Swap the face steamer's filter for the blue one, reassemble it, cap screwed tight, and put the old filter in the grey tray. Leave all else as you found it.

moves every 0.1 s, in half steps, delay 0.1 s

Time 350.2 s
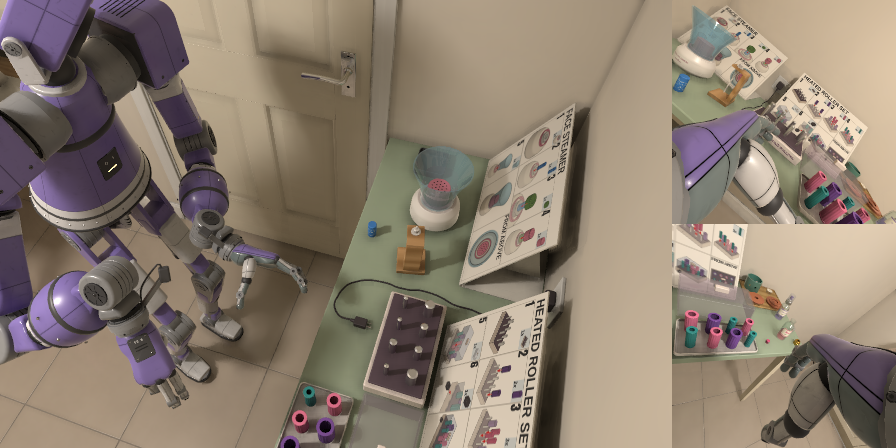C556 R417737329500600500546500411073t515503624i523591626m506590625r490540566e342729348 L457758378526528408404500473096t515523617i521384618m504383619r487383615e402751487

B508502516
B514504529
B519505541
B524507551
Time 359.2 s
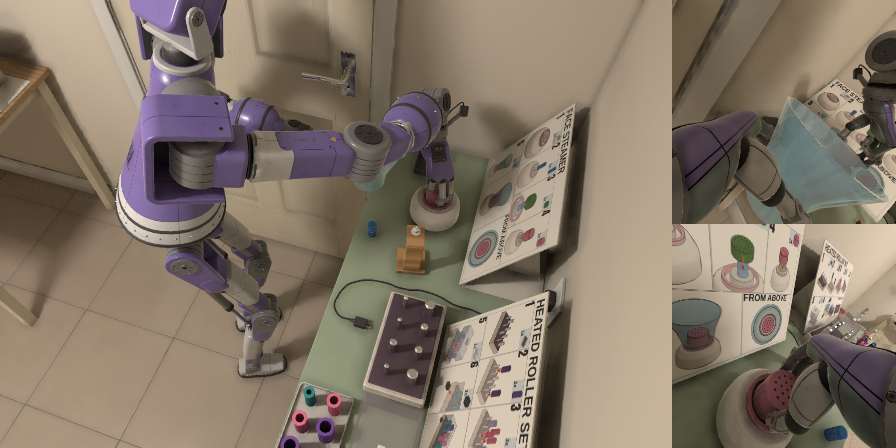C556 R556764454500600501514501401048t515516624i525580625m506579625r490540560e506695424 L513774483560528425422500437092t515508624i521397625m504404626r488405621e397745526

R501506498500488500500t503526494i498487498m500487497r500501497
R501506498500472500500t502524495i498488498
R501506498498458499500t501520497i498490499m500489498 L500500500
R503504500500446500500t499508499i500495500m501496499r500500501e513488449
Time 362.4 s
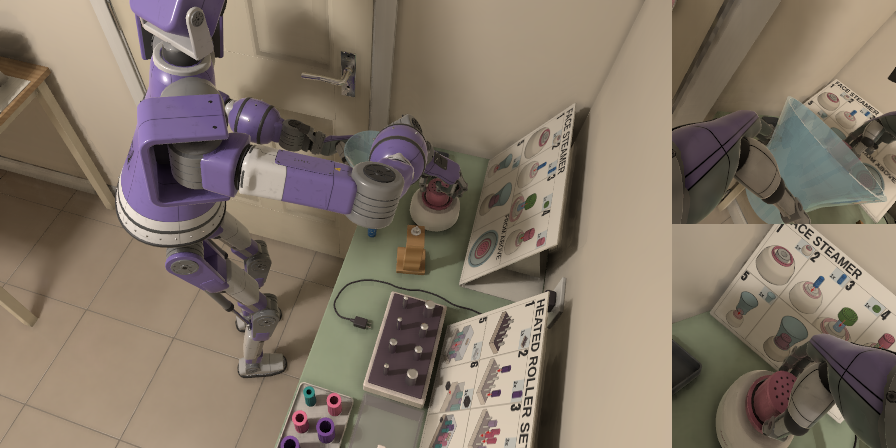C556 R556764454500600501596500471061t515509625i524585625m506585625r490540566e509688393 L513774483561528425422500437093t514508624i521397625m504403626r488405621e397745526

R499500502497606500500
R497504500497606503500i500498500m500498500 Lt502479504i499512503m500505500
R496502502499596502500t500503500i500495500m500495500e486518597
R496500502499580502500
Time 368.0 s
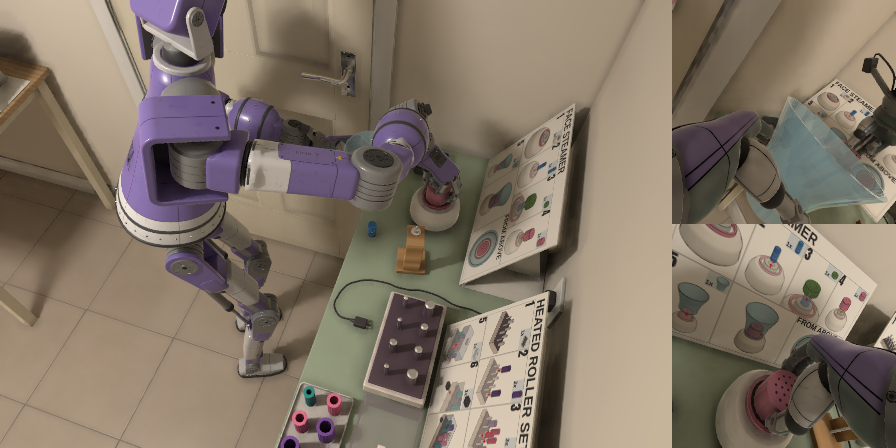C556 R556763454500600500583500444050t515514624i524579625m506579625r490541557e510690401 L513774483560528425422500437091t514507624i520398625m504404626r488405621e397745526

R500500500502400501500r500501499
R500500500502398501500t502524495m500488497r500501500
R500500500500398500500i499487498e488472439
R500500500502398501500t502525495
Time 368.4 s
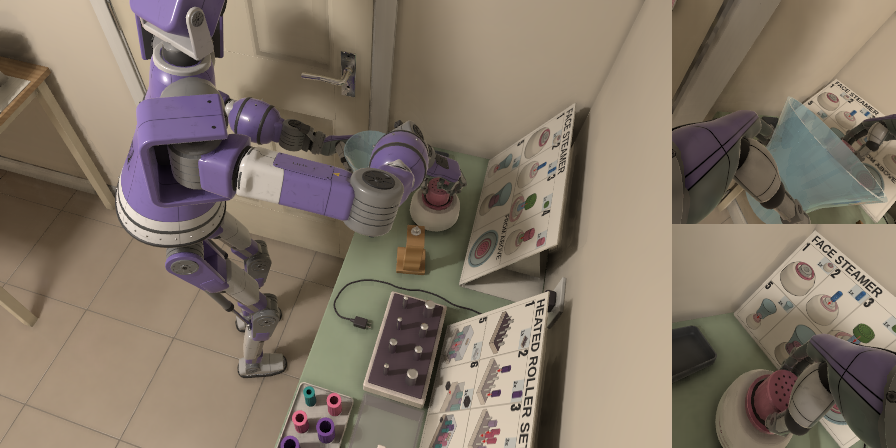C556 R556763454500600500600500504049t515514624i524579625m506579625r490542556e508685385 L513774483560528425422500437091t514507624i520398625m504404626r488405621e397745526

R500500500502410501500
R500500500502424501500e503460500
R502496501503450500500
R502492501
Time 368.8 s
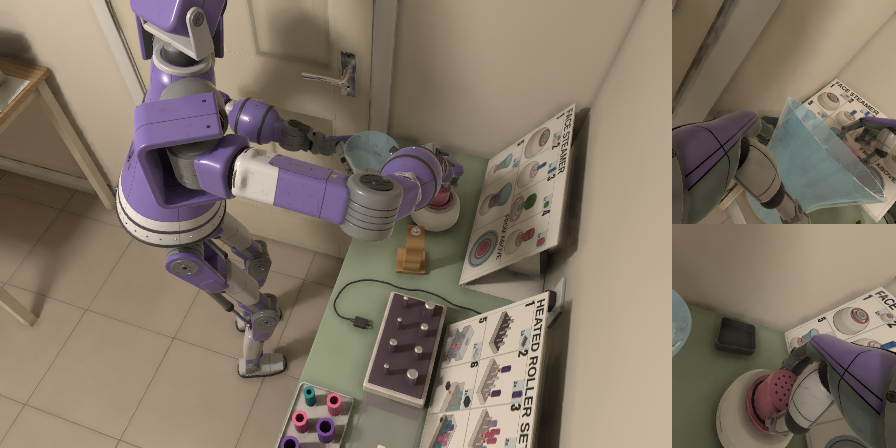C556 R556763454500600499576501566049t515515624i524579625m506579625r490543556e507678380 L513774483560528425422500437091t514507624i520398625m504404626r488405621e397745526

hold
R500494500500500500500
Rt503524495
hold
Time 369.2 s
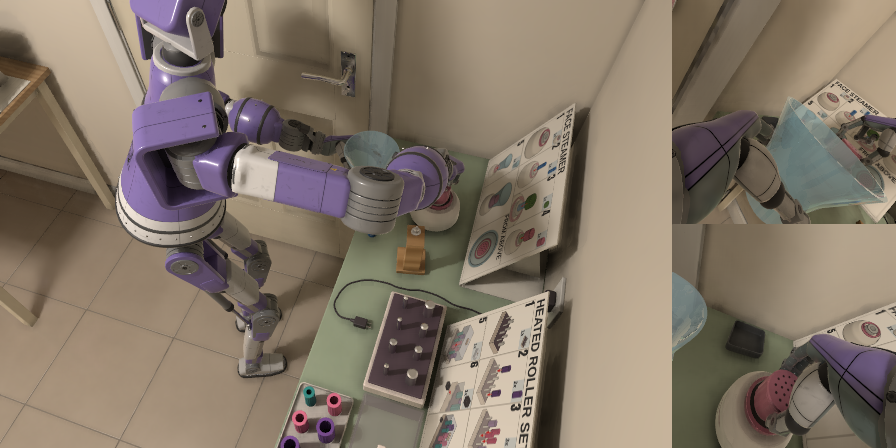C556 R556762454500600500564500577049t514515624i525579625m506579625r490543556e507676380 L513774483560528425422500437091t514507624i520398625m504404626r488405621e397745526

hold
R500482500
R500452500e496466492
R497416495
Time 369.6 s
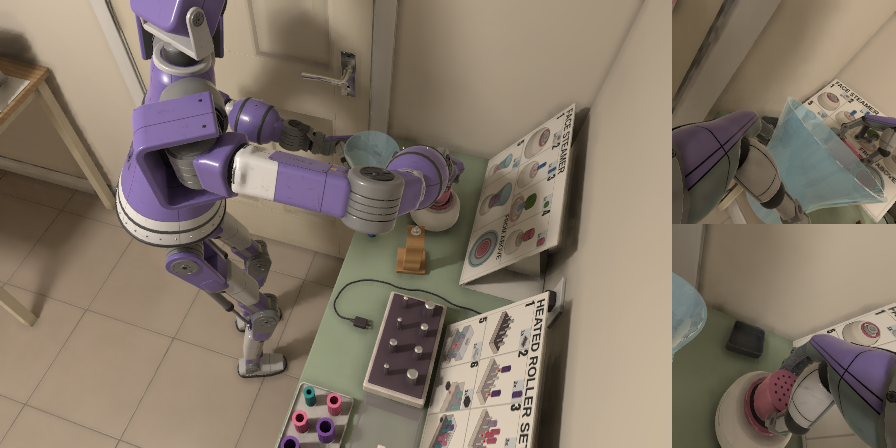C556 R556761454500600500564500577049t515515624i525579625m506579625r490543556e507675380 L513774483560528425422500437091t514507624i520398625m504404626r488405621e397745526

R490396484
R474400459500498500500
R455418428e451454414
R437448403499498502500e433482392
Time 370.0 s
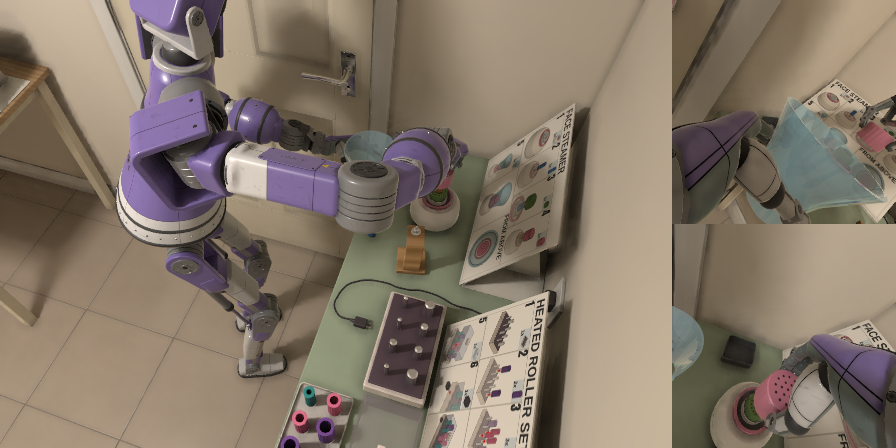C556 R554742450501600500564499577049t515515624i525579625m506579625r490543556e504664372 L513774483560528425422500437091t514507624i520398625m504404626r488405621e396745526

R427476390499496502500e416514381
R423496382e402530382
R425500380499496502500e389532392
R422502377
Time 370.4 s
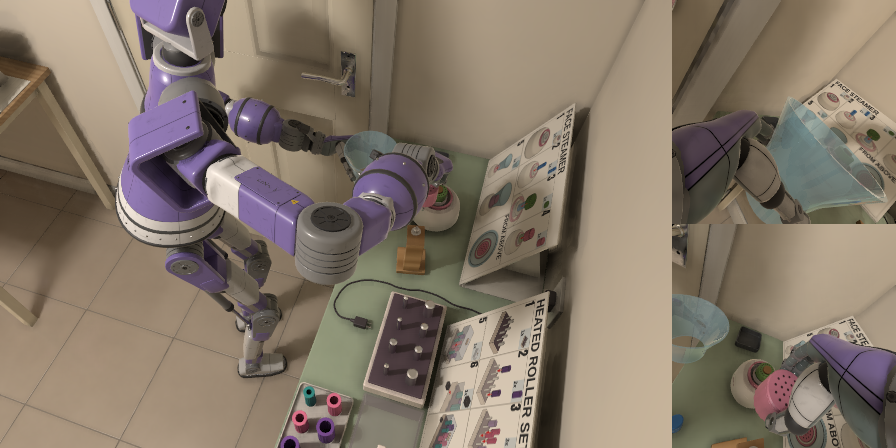C556 R540735429501600500562499578049t515515624i525579625m506579625r490543556e487665349 L513774483560528425422500437091t514507624i520398625m504404626r488405621e397745526

R422502380499496502500
R423504379
R423502376499496502500
R420502376
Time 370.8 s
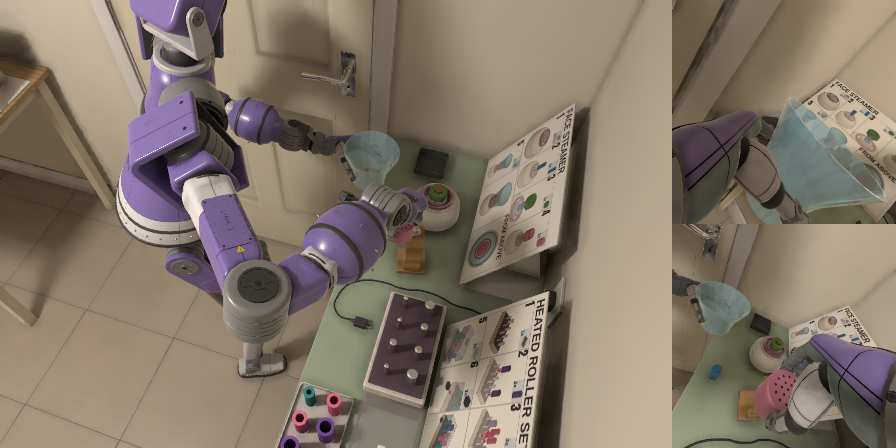C556 R526735408501600500561499579049t515515624i525579625m506579625r490543556e460674331 L513774483560528425422500437091t514507624i520398625m504404626r488405621e397745526

R420502376499496502500
R422506377 Lt502482503i500511503m500505501
R425512380499496504500
R432530391e401528518
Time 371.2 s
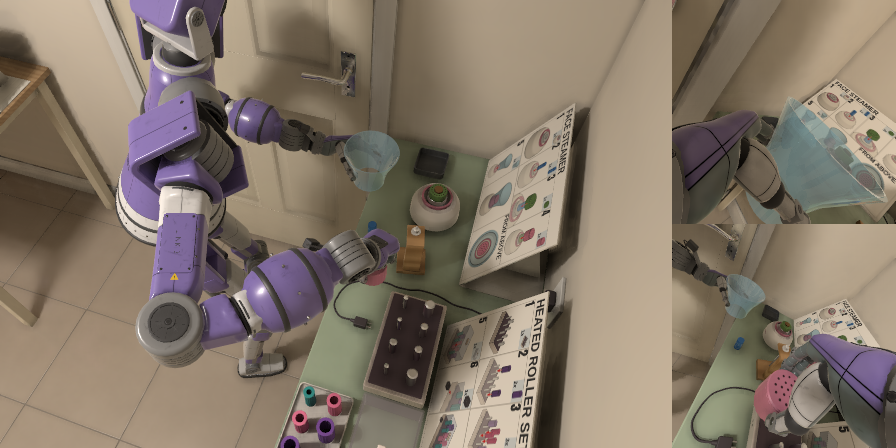C556 R508735380501600500559499581049t515515624i525579625m506579625r490543556e429685328 L513774483560528425422500437091t514507624i520398625m504404626r488405621e397745526

R442552407499498502500
R459572433499498502500
R472584455
R486590476e499516504
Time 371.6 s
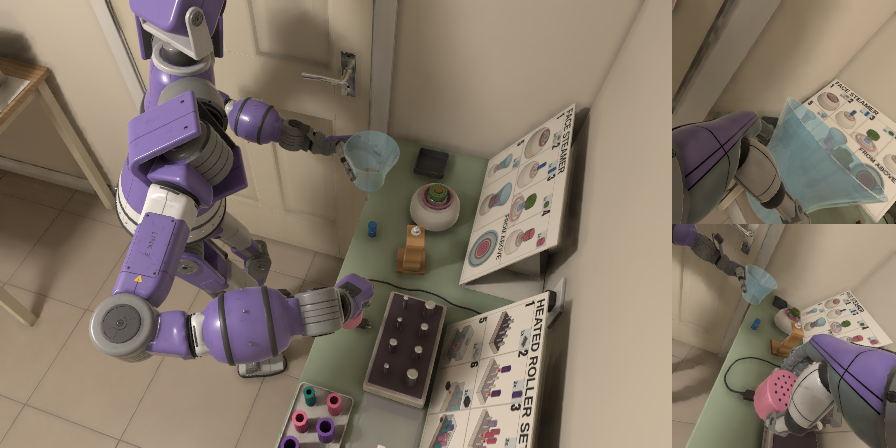C556 R497745361501600500557499582049t515515624i525579625m506579625r490543556e413689331 L513774483560528425422500437091t514508624i520398625m503404626r488405621e397745526

R493594489e507522503
R497594497e517522501
R500592500e520524501
R500584500
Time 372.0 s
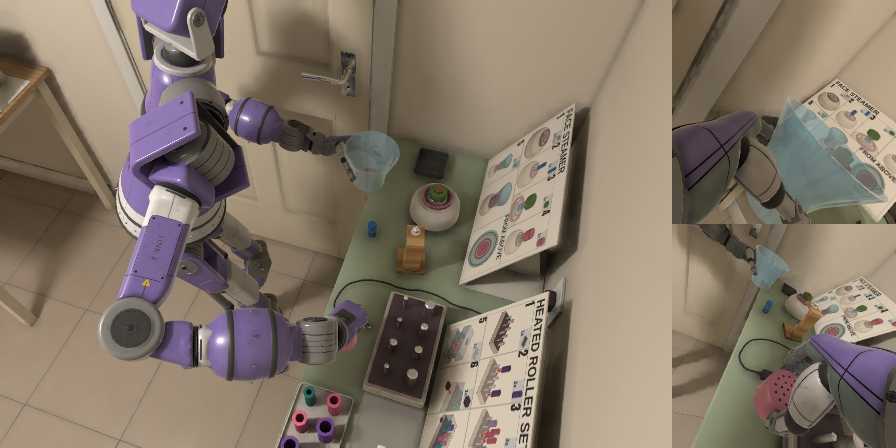C556 R494764358499600500557500582049t515515624i525579625m506579625r490543556e414693332 L513774483560528425422500437091t514508624i520398625m503404626r488405621e397745527

R498578499t502522496i498488498m500489498
R500544497501498496500t501511499i499494499m500495499e536478488
R500524497t500499500i501500500m500500501e574414469
R500524500500500500500i500501500m500501500e605392469
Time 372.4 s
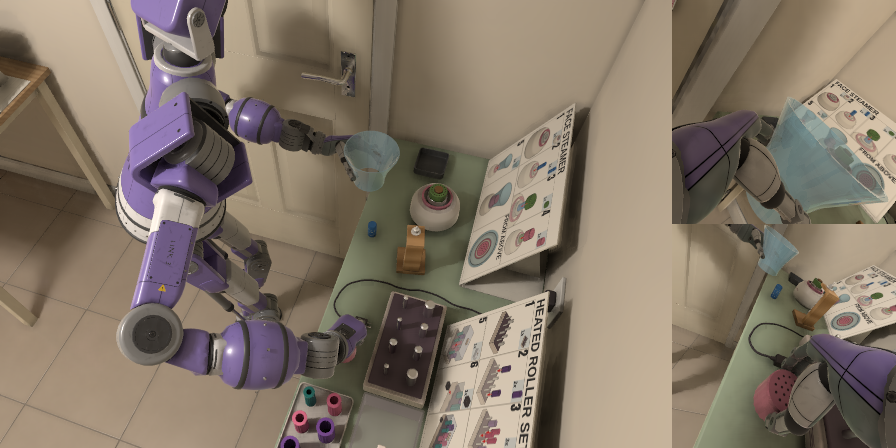C556 R494778358500600500557500582050t516514624i524579625m506579625r490543556e419695331 L513774483561528425422500437091t514508624i520398625m503404626r488405621e397745527

R500526503497502503500t500499500i500502500m500502500e578438486
Rt500499500i500502500m500502499e531478497
Rt500497500i500503500m500503500
Rt500496500i500504500m500504500r500498504
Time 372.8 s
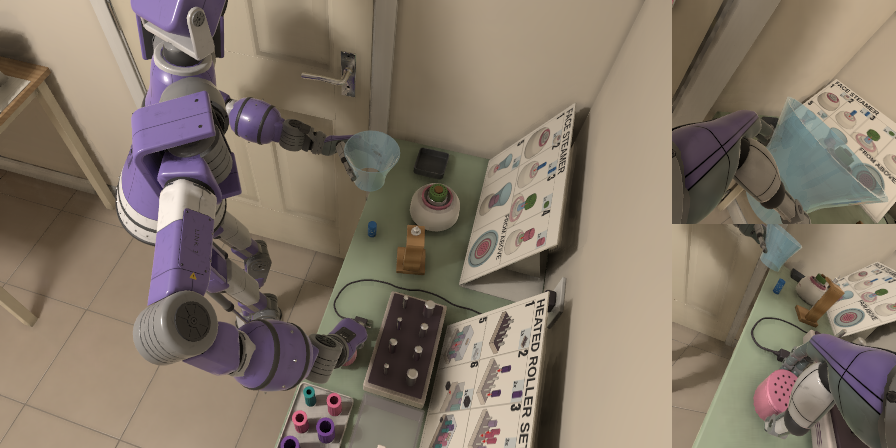C556 R495782358500600499557501582055t516512624i525582625m506581625r490543556e434681327 L513774483560528425422500437091t514508624i520398625m503404626r488405621e397745526

Ri499503500m500503500r500499505
R502492501t500499500i499501500r500499505
R500466503r500499506
R500434503
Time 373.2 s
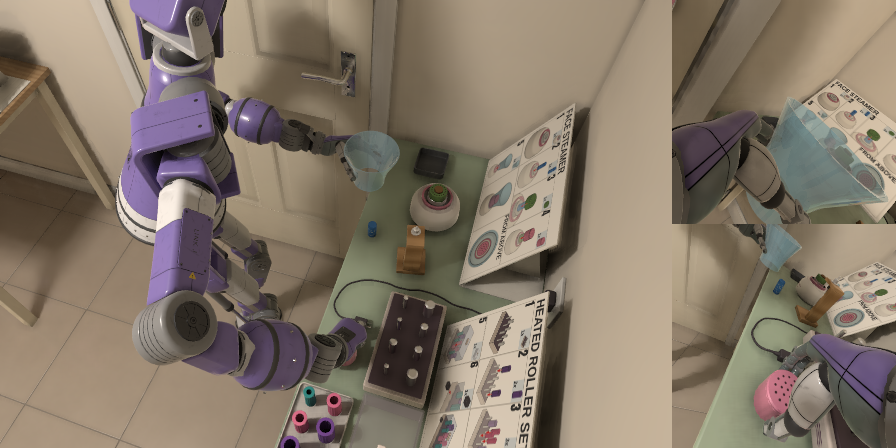C556 R495782358500600499557500582062t515508624i524585625m506585625r490542561e433681327 L513774483560528425422500437091t514508624i520398625m503404626r488405621e396745526

R503404505r500499504
R508388512
R517386527
R527390543502498501500t500503500i500497500m500497500
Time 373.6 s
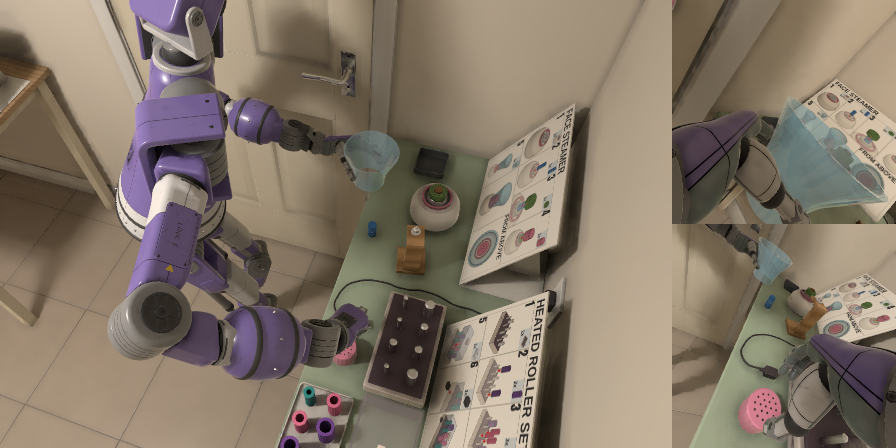C556 R495764359500600499557500582061t515509624i524585625m506585625r490540566e425673327 L513774483561528425422500437091t514508624i520398625m503404626r488405621e396745526

R541402564502496501500t500505500
R555416585t500515499i499493500m500493499r500500498
R565440604500496500500t500504500i500498500m500498500r500501500
R572462615500494500500t500497500i500501500m500501500r500500501
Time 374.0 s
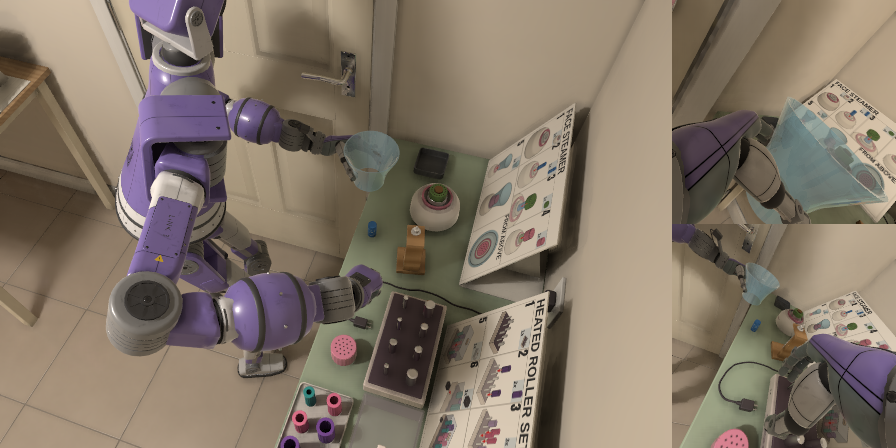C556 R503744371500600499556501583052t515515624i524581625m506581625r490540566e428668327 L513774483561528425422500437091t514508624i520398625m503404626r488405621e396745526

R577480618502494501500r500500501
R577492621503494500500
R578498623501494498500
R577500621
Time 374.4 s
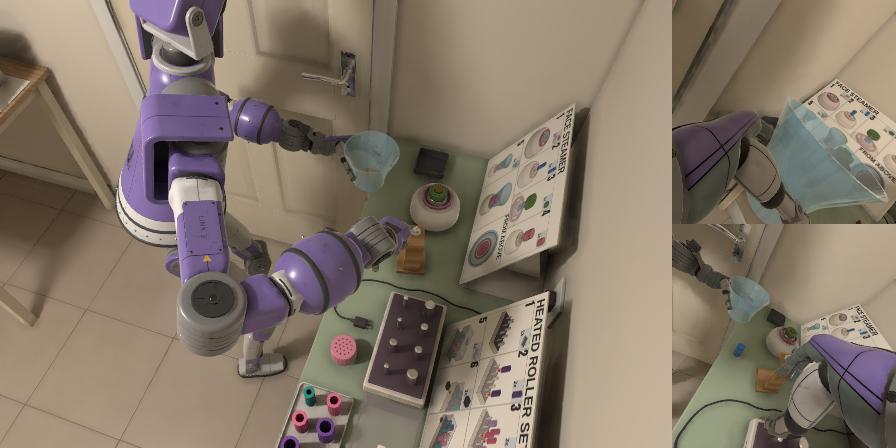C556 R518738395499600500552501585055t515512624i524582625m506582625r490540566e452673329 L513774483561528425422500437091t514508624i520398625m503404626r488405621e397745526

R577498621501496498500e626524561
R575498620501494498500
R578498620500494497500 Lt500481503
R577502621501496498500
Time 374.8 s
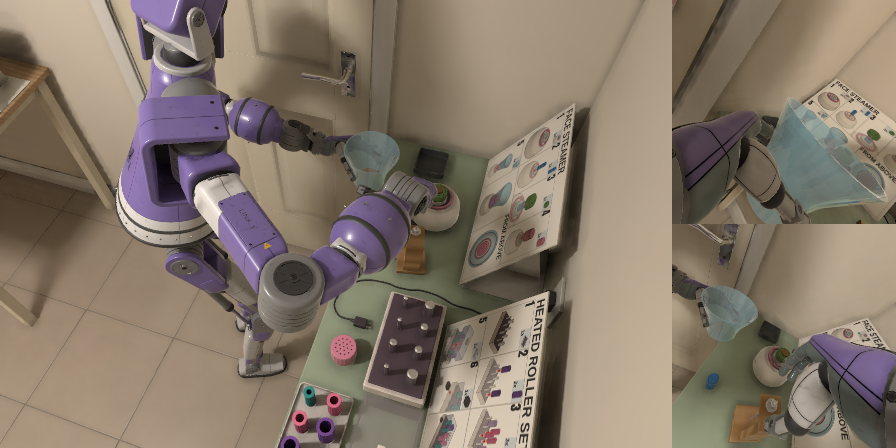C556 R534738420499600500549500587055t515512624i524582625m506582625r490540566e478679341 L513774483561528425422500437091t514508624i520398625m503404626r488405621e397745527

R578504620501496498500
R573512613501494498500
R559536592
R542560565
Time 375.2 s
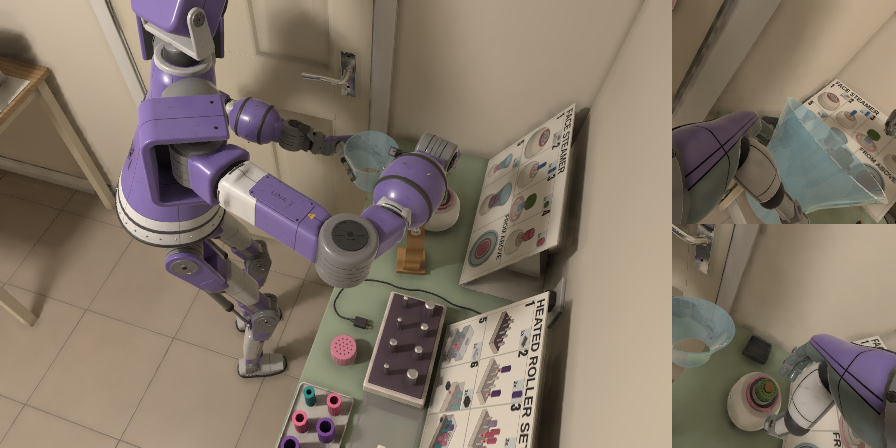C556 R550739445499600500545500589055t515512624i524582625m506582625r490540566e498682362 L513774483561528425422500437091t513508624i521398625m503404626r488405621e397745527

R523568532500500497500
R510562510e504522524 Lt502482503
R504540498
R503514497
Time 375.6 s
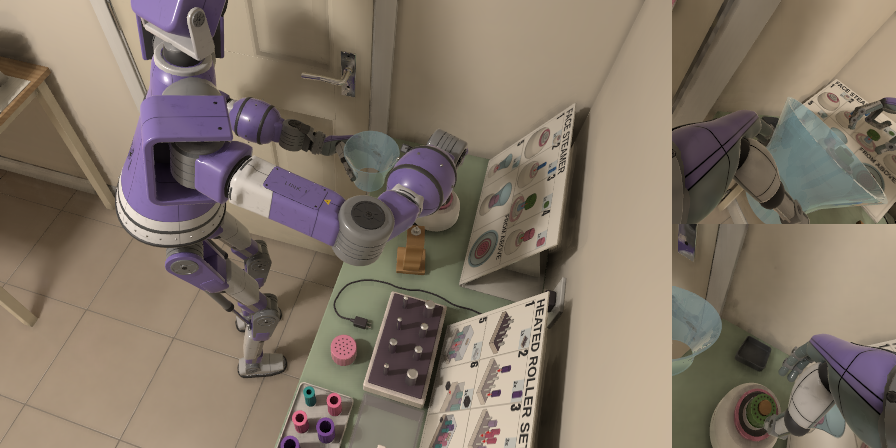C556 R556749454500600500545500590055t515512624i524582625m506582625r490540566e503689373 L513774483560528425422500437091t513508624i521398625m503404626r488405621e397745527

hold
hold
hold
R500502500
R500516500 Lt503481503m500504500
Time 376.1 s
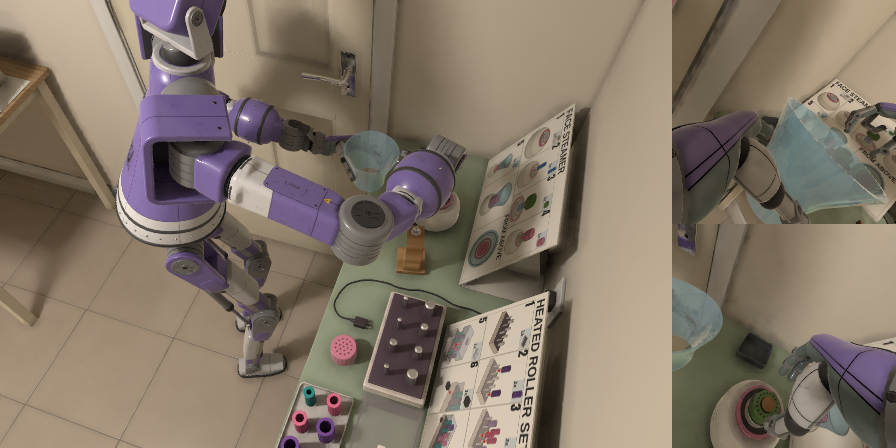C556 R556753454500600500545500590055t515512624i524582625m506582625r490540566e503689374 L513774483560528425422500437092t514508624i521398625m503404626r488405621e396745526

R500530500
R500542497
R501540498t500504500i500497500m500497500
R500536500t500509500i500492500m500492500
